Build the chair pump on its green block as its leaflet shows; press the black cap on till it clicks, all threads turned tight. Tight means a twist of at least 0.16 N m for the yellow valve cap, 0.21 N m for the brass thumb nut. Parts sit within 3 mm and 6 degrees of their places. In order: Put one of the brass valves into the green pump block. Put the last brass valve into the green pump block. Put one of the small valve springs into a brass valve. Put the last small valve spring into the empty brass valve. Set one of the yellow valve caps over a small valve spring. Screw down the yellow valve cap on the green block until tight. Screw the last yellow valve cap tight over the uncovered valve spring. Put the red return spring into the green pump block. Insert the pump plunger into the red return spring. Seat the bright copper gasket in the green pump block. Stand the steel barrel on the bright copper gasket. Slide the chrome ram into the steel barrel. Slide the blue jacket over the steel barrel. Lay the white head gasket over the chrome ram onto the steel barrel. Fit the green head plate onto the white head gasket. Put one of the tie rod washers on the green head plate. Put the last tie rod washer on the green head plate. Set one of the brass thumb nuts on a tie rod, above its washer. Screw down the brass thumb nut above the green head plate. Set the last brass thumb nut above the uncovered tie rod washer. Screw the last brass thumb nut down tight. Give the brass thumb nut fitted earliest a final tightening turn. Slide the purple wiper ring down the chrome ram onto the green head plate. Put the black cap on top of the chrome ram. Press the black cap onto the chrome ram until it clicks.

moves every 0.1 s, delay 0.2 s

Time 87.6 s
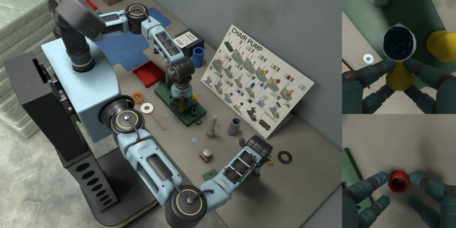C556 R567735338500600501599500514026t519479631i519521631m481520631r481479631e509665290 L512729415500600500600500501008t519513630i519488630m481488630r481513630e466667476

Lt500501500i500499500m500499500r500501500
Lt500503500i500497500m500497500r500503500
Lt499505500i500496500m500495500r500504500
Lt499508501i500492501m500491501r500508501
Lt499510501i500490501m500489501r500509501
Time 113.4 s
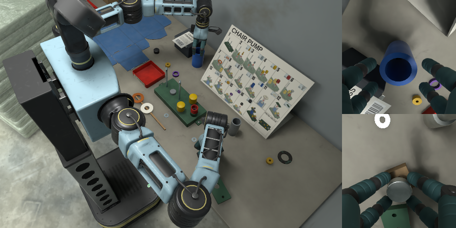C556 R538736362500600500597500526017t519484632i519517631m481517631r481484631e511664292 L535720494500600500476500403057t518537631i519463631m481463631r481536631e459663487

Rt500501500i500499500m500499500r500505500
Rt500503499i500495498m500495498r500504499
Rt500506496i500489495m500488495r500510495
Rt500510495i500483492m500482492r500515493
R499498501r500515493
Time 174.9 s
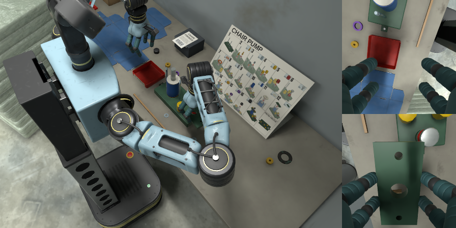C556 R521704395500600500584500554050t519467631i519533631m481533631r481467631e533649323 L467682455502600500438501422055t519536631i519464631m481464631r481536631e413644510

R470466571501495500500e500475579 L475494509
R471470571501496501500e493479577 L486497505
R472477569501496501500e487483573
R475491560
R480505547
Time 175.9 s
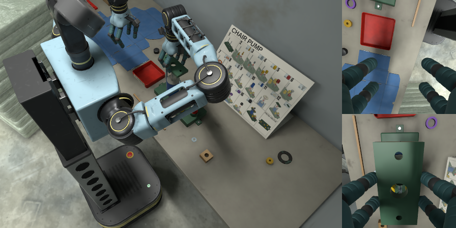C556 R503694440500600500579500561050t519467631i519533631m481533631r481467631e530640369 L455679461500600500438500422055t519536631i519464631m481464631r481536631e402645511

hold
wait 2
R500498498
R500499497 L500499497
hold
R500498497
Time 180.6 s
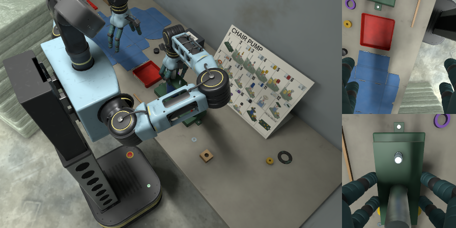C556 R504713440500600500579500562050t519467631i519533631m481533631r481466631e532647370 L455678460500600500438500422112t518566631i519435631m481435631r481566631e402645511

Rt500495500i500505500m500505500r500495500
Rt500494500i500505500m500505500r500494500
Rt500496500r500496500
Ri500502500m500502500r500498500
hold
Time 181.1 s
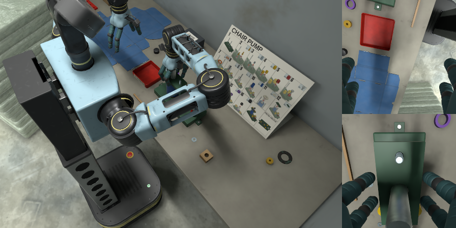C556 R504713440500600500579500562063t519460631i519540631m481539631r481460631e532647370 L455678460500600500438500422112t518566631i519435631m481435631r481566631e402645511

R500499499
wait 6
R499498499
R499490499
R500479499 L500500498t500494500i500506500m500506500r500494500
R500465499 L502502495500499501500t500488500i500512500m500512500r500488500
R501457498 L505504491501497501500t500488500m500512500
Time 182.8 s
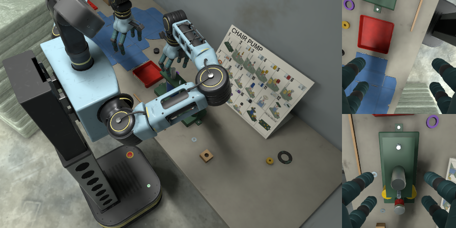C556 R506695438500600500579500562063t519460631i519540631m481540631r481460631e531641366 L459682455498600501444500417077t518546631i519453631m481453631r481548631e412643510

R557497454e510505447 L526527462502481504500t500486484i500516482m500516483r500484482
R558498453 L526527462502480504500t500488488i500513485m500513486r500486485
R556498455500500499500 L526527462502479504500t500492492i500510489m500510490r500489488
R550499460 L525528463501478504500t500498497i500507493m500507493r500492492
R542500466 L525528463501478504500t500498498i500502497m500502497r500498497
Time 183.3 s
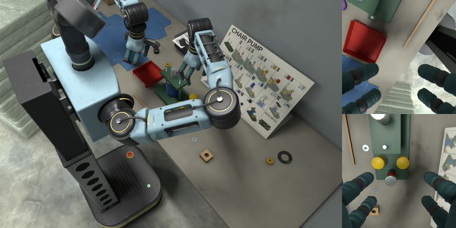C556 R526693423499600500579500562063t519460631i519540631m481540631r481460631e535642349 L468692441492600503465500406040t519527612i519471614m481471614r481530615e429640505

R531500474 L525529464500477505500t500499499i500503498m500502498r500498498
R521501482 L525531465500477505500r500499499
R512500490 L524533467500477505500t500496498i500506497m500506497r500494497
R505500496 L522535468500477504500t500498499i500502499m500502499r500498499
L521536470499477504500t500500501i500500501m500501500e527516475
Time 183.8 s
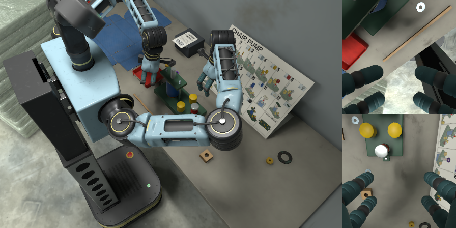C556 R541693411500600501579500562063t519460631i519540631m481540631r481460631e535646335 L479704426483598501496500400032t518524609i519476609m481476609r481525609e449641493

L520538472498478504500t500501501i500498501m500498501e524518476
L518541475498479504500t500501501
L516542478498480504500
L513543482498481503500
L510541486498483503500
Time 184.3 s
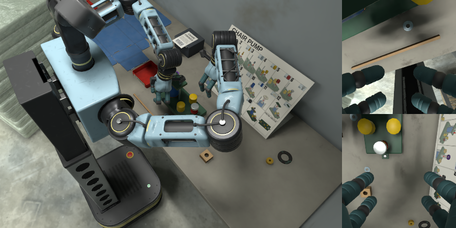C556 R542693410500600500579500562063t519460631i519540631m481540631r481460631e535647334 L488720414476597494527501404030t518523609i519477609m481477609r481523609e461648482

L506538491498486502500
L504534494498488501500
L502529497499491501500
L500524498499493501500
L500518499
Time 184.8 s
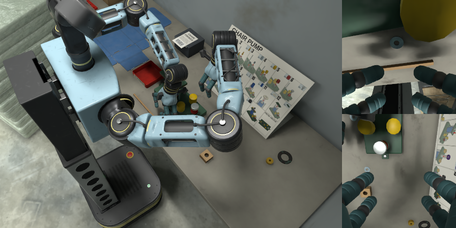C556 R542693410500600500579500562063t519460631i519540631m481540631r481460631e535647334 L492736409474595486547500412030t518523609i519476609m481476609r481523609e465658477

L499513500
L499507500500499499500
L499503500
hold
hold
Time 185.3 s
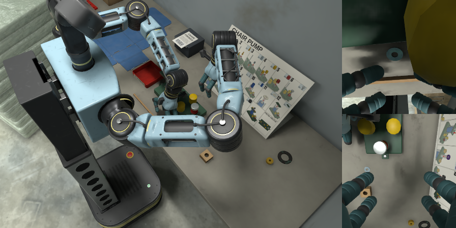C556 R542693410500600500579500562063t519460631i519540631m481540631r481460631e535647334 L492743409473595484551500414030t518523609i519476609m481476609r481523609e466663476

hold
hold
hold
R498499502 L498500502
R497499502
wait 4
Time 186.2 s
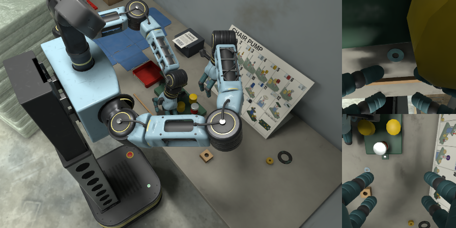C556 R542693410500600500579500562063t519460631i519540631m481540631r481460631e535647335 L492743409474595484552500414030t518523609i519476609m481476609r481523609e466663476

L497504502
L496509503
L496514503
L497515502t500495500i500505500m500505500r500496500
L498511501
Lt500495500i500505500r500495500
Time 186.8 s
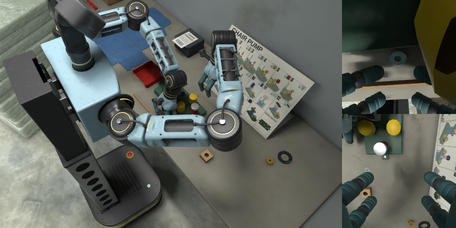C556 R542693410500600500579500562063t519460631i519540631m481540631r481460631e535647335 L491745410474595484552500414030t518523609i519476609m481476609r481523609e466664477

L499502500t500495500i500505500m500505500r500496500
Lt500495500i500505500m500505500r500496500
Lt500495500i500505500m500505500r500496500
Lt500495500i500505500m500505500r500496500
Lt500495500i500505500m500505500r500496500
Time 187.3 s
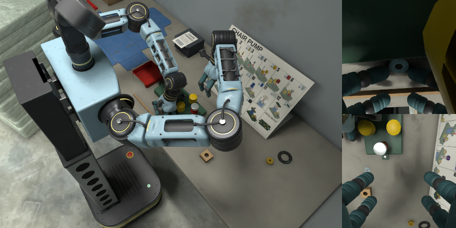C556 R542693410500600500579500562063t519460631i519540631m481540631r481460631e535646335 L491748410474595484552500414016t519516609i519483609m481483609r481517609e466665476

Lt500499500i500501500m500505500r500496501
Lt500500499i500500499m500505500r500500501
Lm500505500
Lm500505500r500502500
Lm500503500r500499500
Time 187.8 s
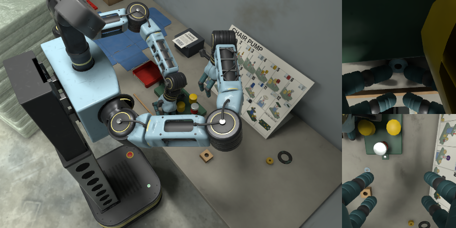C556 R542693410500600500579500562063t519460631i519540631m481540631r481460631e535647335 L491748410474595485552500414011t519513610i519485610m481490609r481512609e466665476

Lt500498499i500503499m500501499r500496498
L499499500t500497498i500505497m500501497r500495497
L499494500i500505498m500501498
L499489500r500497498
L500485500t500497499i500504498r500499500
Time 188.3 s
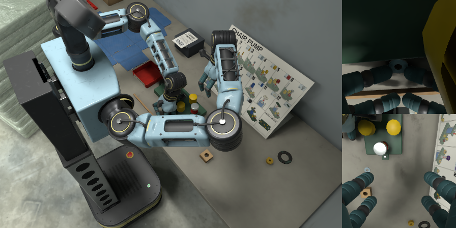C556 R542693410500600500579500562063t519460631i519540631m481540631r481460631e535647335 L491748410474595484552500414011t519513609i519485609m481494608r481511608e466665476

L501483499t500498499i500503498m500499501r500500501
L501479499
L500474500
L498462502500503500500
L495450505499508500500
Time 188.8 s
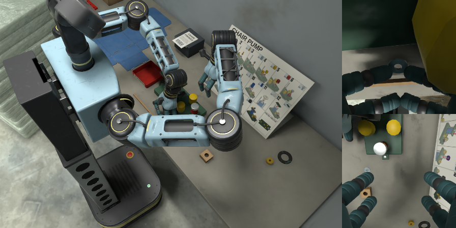C556 R542693410500600500579500562063t519460631i519540631m481540631r481460631e535647335 L492743410474595484552500414011t519513609i519485609m481494607r481510608e466663477

L488443514500515501500
L480442525500521501500
L474447537500526501500i500504498e477473526
L473454548500529501500i500504497m500501499r500499499e471477531
L480463557500531501500t500497499i500505497e470483530
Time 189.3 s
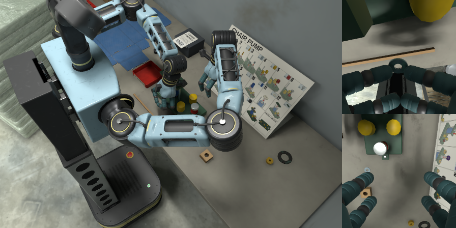C556 R542693410500600500579500562063t519460631i519540631m481540631r481460631e535647335 L489724413472595488540500408011t519513609i519485609m481494608r481510608e462653481

L491470562500531501500m500502499r500498499
L505476560500528501500t500497498
L515481555501524501500
L520488545501519501500
L520494536501515501500
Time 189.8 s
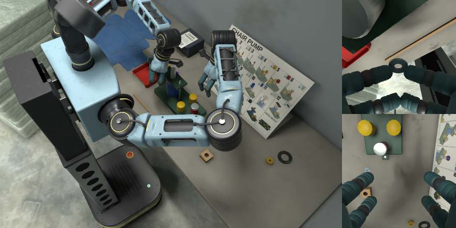C556 R542693411500600500579500562063t519460631i519540631m481540631r481460631e535647335 L483708436470595499500499400011t519513610i519485609m481495607r481509607e450646494

L515502524501510500500
L508507514
L503507506
L500505502501501500500t500498499i500504498m500499500r500501500
hold
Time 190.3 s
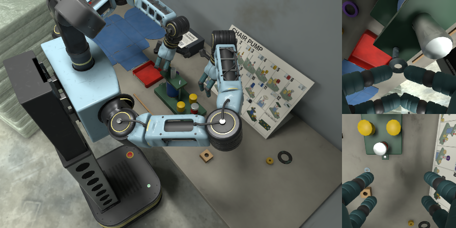C556 R542693411500600500579500562063t519460631i519540631m481540631r481460631e535647335 L490706450470595506480499402011t519513609i519485609m481495607r481509607e448647496

hold
hold
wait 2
L498501500
L498502500
L498503500
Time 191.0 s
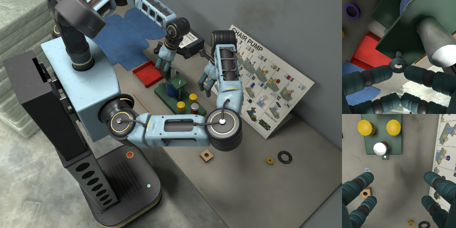C556 R542693411500600500579500562063t519460631i519540631m481540631r481460631e535647335 L491707450470595507479500402011t519513609i519485609m481494607r481510607e449648495

L499503500
L499504499
L499507499
L499510499
L499512500
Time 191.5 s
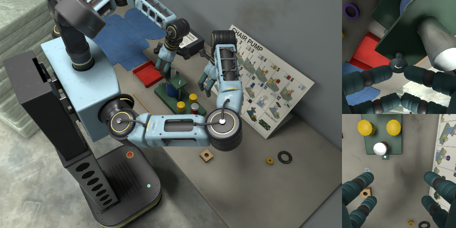C556 R542693411500600500579500562063t519460631i519540631m481540631r481460631e535647335 L491709450470595507479500402011t519513609i519485609m481494607r481510607e449648496

L499512500
hold
L498504500
L498501500
hold
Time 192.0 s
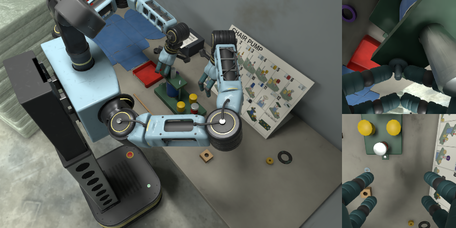C556 R542693411500600500579500562063t519460631i519540631m481540631r481460631e535647335 L491713450470595507479500402011t519513609i519485609m481494607r481510607e450650496

hold
Rt500499501i500501501m500501501r500499501
Rt500492502i500508502m500508502r500492502
Rt500483502i500517502m500517502r500483502
Rt500480501i500523500m500523500r500477500
Rt500481498i500520498m500520498r500480498
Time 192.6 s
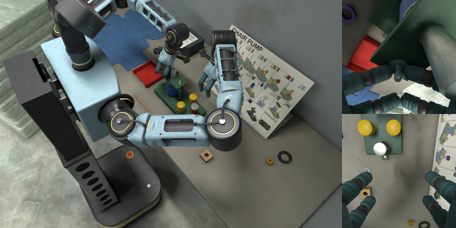C556 R542693410500600500579500562072t519456632i519544632m481543632r481457632e535647335 L491713450470595507479500402011t519513609i519485609m481494607r481510607e449650496

Rt500489498
hold
hold
Rm500501500r500499500
R498501498t500512500i500488500m500488500r500512500 Lt500499499i500502499
R497504495 Lt500501500i500500499
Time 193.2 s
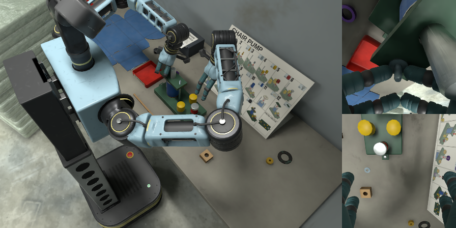C556 R542693410500600500579500562112t519434631i519566631m481566631r481434631e535647335 L491713450470595507479500402011t519513609i519485609m481494607r481510607e449650496

R495509490t500511500i500488500m500488500r500512500 Lt500502500i500498500m500498500r500502500
R493514485t500510500i500489500m500489500r500511500e498504485 Lt500505500i500495500m500495500r500505500
R491520480t500511498i500489499m500489499r500511499 Lt500511500i500490501m500485501r500511501
R489525475t500511495i500489495m500489495r500511495 Lt500512500i500491500r500511501
R488530470500499500500t500512488i500489489m500489489r500511489 Lt500510499i500492500m500489501
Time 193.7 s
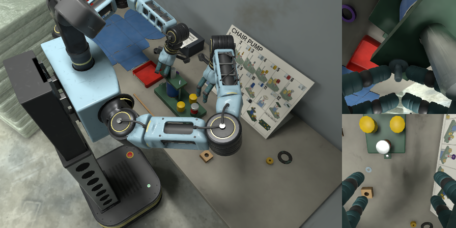C556 R540697407500600500579500562085t519450632i519551631m481551631r481449631e535648332 L491713450470595507479500402016t519516609i519483609m481491607r481512608e449650496

R487532468t500516482i500483482m500483482r500517482 Lm500494501
R486533467t500514485i500485484m500485484r500515484 Lt500501500i500496500
R486534468t500510489i500488488m500488488r500512488 Lt500499501
R486535469499499501500t500504496i500492492m500492492r500508492 L499494500i500498500
R487536471t500502499i500497499m500497499r500503499 L499484501t500498500
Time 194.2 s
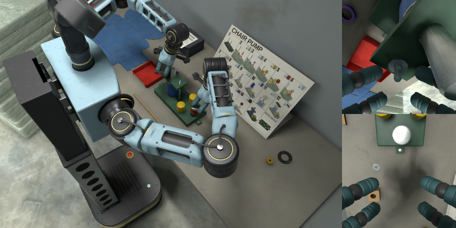C556 R536709395501600501578499562042t519472613i519530615m481530615r481470615e532653319 L491713450470595507479500402033t519524609i519475609m481478609r481522609e449650496

R488538473t500502498i500499498m500499498r500501498 L499474507499500498500i500501499m500501499r500499499
R489539476500499500500t500501499i500498499m500498499r500502499 L499469517499500495500i500502500m500499500r500501501e483485509
R490540479t500504497i500493496m500493496r500507496 L500477534498500492500e472490518
R491539483t500501499i500499499m500499499r500501499 L500495551497500488500m500499500e461500526
R493537488t500505498i500494497m500494497r500505497 L501515564497500486500e452510531
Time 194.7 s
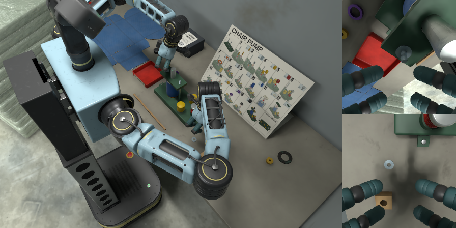C556 R531725383500600500577500563033t519475610i519525610m481525610r481475610e527660308 L491705453473596506479500402030t519523609i519476609m481478609r481522609e447647497

R495533492t500499500i500502500m500502500r500498500 L501530568497500484500
R497529495t500499501 L500537562498500485500
R498524496500499500500i500503501m500503501 L500539551498500487500
R498519497 L499535536499500490500
R499514498 L499529522
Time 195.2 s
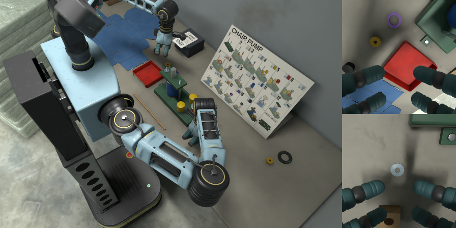C556 R529741379500600500577500564030t519477609i519523608m481523608r481477608e524665305 L492715480494600500479499402029t519523609i519477609m481477609r481523609e426653510

R499509499 L499520511500500496500
hold
R499501500
L499501499
hold
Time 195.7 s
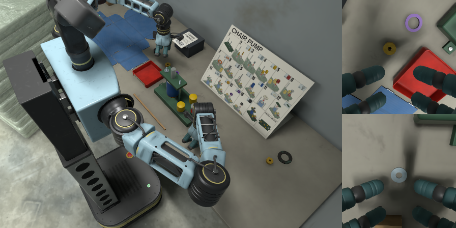C556 R529745379500600500577500564031t519476609i519523609m481523609r481477609e525666306 L493723486500600500479500402029t519523609i519477609m481477609r481523609e421657511

hold
hold
hold
R500500499
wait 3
R499505500
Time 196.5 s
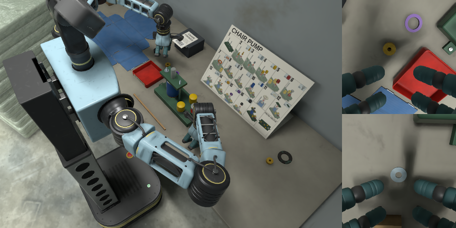C556 R529745378500600500577500564031t519476609i519523609m481523609r481477609e525666306 L493723485500600500479500402029t519523609i519477609m481477609r481523609e421657511

R499510500e504499505
R499514500
R499514500t500505499i500495500m500495500r500504500
Rt500505499
R499505500t500505500r500504501
Rt500505500i500495500m500495500r500504500 L499500499
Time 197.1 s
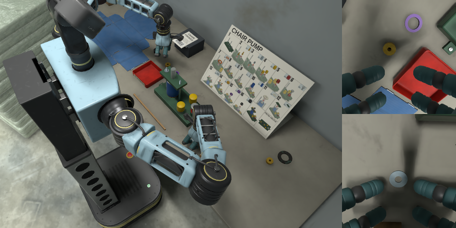C556 R529749379500600500577500564030t519477609i519523609m481523609r481477609e526666307 L493723485500600500479500402029t519523609i519477609m481477609r481523609e421657511

R499500499t500504500i500495500m500495500r500505500
Rt500505500i500495500m500495500r500505500
Rt500505500i500495500m500495500r500505500
Rt500505500i500495500m500495500r500505500
Rt500505500i500495500m500495500r500505500
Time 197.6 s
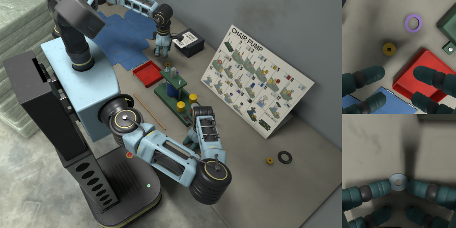C556 R529750378500600500577500564014t519485609i519515609m481515609r481484609e526666307 L493723485500600500479500402029t519523609i519477609m481477609r481523609e421657511

Rt500499500i500500499m500495501r500505501
Ri500500499m500495500r500505500
Rt500499499m500495500r500505500
R499500500m500496500r500505500
Rt500502499i500498499m500499499r500501499 L499499500
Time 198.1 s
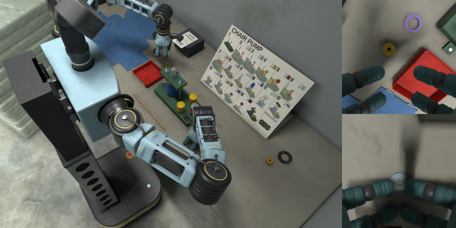C556 R529750378500600500577500564011t519487610i519514609m481509609r481491609e526666307 L493723485500600500479500402029t519523609i519477609m481477609r481523609e421657511

Rt500504498i500495497m500497497r500503497
Rt500505500i500495500m500498499r500503499
Rt500501499i500499499m500498499r500502499
Rt500502498i500496497m500496498r500504498
R499499500i500495496
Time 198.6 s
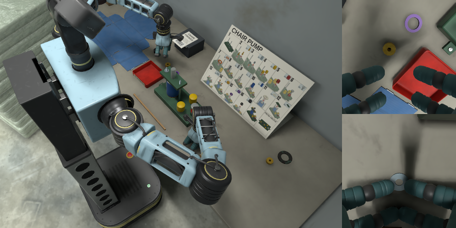C556 R529750378500600500577500564010t519488609i519513609m481506609r481493609e526666307 L493723485500600500479500402029t519523609i519477609m481477609r481523609e421657511

R499490500t500503498m500495497r500505497
R498478502
R497462509
R494450517
R490444530500499500500
